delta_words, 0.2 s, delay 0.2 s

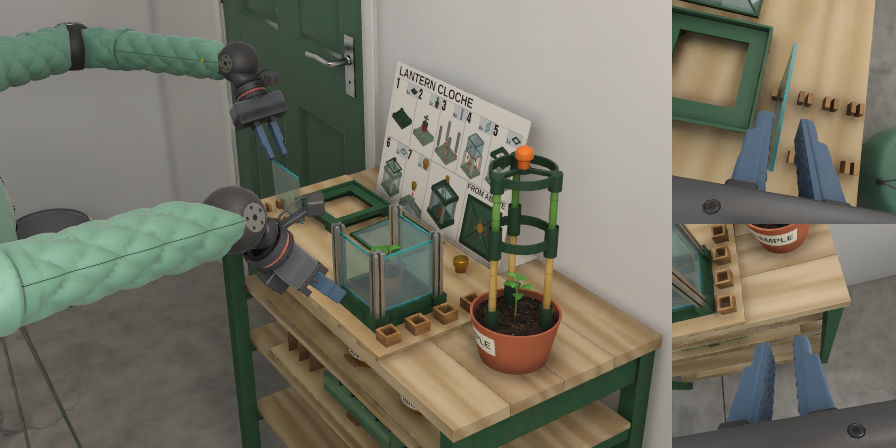R -36 734 1181, 58 74 34, 51 0 -86, 16. L -159 825 1880, 35 78 -51, -85 5 -52, 19. Base. Camera 970, -2 47 88, 100 4 0

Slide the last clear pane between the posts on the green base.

R right 1 down 1 tipaway 0 L right 1 down 6 tipaway 0 B500500500
